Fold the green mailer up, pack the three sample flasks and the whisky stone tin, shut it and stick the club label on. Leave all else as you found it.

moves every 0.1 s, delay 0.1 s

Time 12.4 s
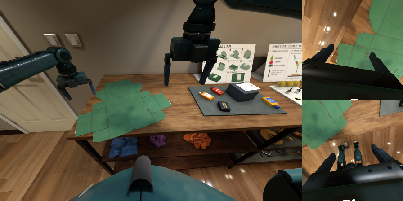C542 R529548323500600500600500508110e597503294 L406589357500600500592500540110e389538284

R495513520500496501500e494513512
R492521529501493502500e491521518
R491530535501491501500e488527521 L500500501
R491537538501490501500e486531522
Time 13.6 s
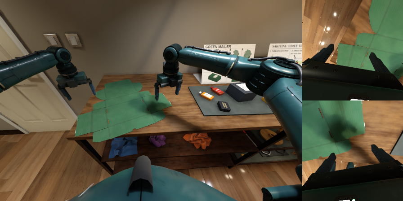C542 R523589356500600499592500539110e584536312 L406589357500600500592500540110e389538285

R500501500
hold
hold
R501508500500500500460 L500508500500500500460
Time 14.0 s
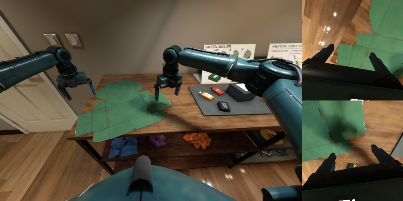C542 R522589356500600500592500540110e584537312 L406589357500600500592500540110e389538285

R501517500500500500460 L500516499500500500460
R501521500500500500460 L500519499500499500460
R501520500500500500460 L500519499
R501520499500500500460 L500518499
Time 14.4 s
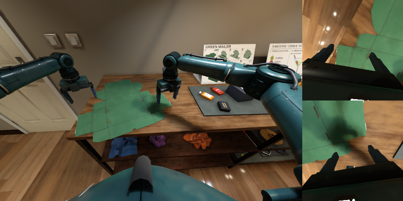C542 R523596356500600500592500540087e584540312 L406596357500600500591500540110e389541284

R501519500500500500460 L500519499
R501520500500500500460 L500518499500500500460
R501520499500500500460 L499518499500500500460
R501519499500501500460 L499518500500500500460
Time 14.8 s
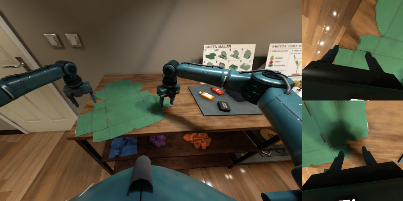C542 R523605355500600500592500540051e584544312 L406604357500600500591500540078e389544284

R501517500500501500460 L500517500500500500460
R500511500500500500463 L501510500500500500460
R500504500 L500504499500500499460
R500501500 L500501499500500499460
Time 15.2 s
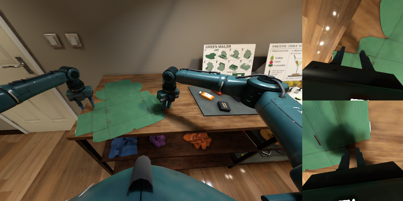C542 R524611355500600500592500540015e584548312 L406610357500600500591500540042e389547284

L500500500500500500463
hold
hold
hold
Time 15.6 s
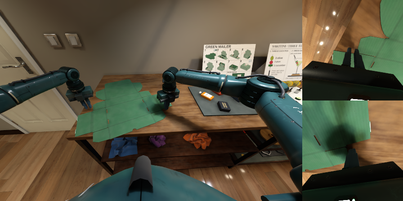C542 R524612355500600500592500540000e584548312 L406610356500600500592500540006e389547284

hold
R499505500 L501506500
R498510500 L502512500
R498513500e497502501 L501514500
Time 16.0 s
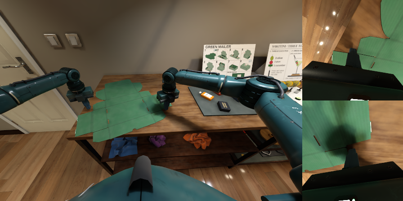C542 R523613355500600500592500540000e584548312 L406612357500600500592500540000e389548284

R498512501 L501512499
R496506502 L504507498
R494502502 L508502497
R499502498500502500500 L511502500500502500500
